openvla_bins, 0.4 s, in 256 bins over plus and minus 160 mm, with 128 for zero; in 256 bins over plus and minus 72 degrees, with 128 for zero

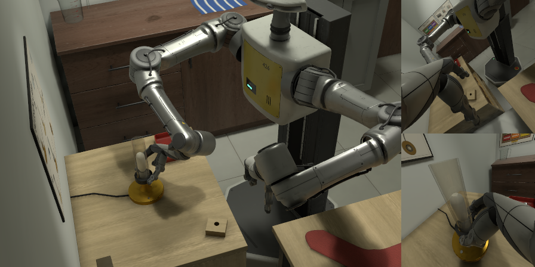R -183 131 1635, -57 80 20, -51 -53 67, 52, tips 13 15 134, 26 82 135, 7 84 135, -11 47 60. L 162 149 1308, 5 76 65, 24 62 -75, 104, tips 9 10 133, 25 -108 136, 7 -112 135, -11 -44 71. Base. Camera 1228, -5 -76 -64

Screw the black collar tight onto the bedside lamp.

129 129 127 131 165 161 125 127 117 128 129 131 129 128 132 129 128 128 128 128 128 128 128 128 128 255 128 128 128 128 128 128 128 128 128 128 128 128 128 128 128
